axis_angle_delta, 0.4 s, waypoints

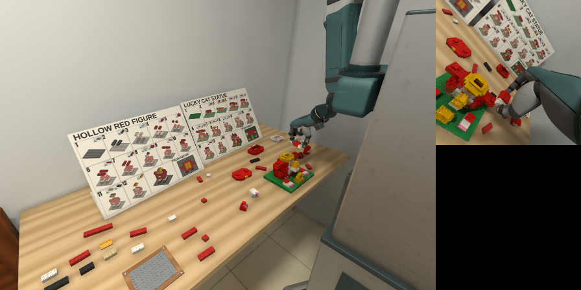R 150 377 136, 14 2 -99, 8 100 3, 19, tips 15 22 125, 15 68 126, 6 45 63. Base. Camera -590 40 533, 59 66 -47, 74 -68 -3

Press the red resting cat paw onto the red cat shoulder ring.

position: -0.3 0.0 -2.3; rotation: 0.01 -0.44 0.90 0.2; gripper: 0.4; thumb: 0.1 1.2 -0.2; index: 0.1 -1.1 -0.2; middle: 0.0 0.0 0.0
base: 0.0 0.0 0.0
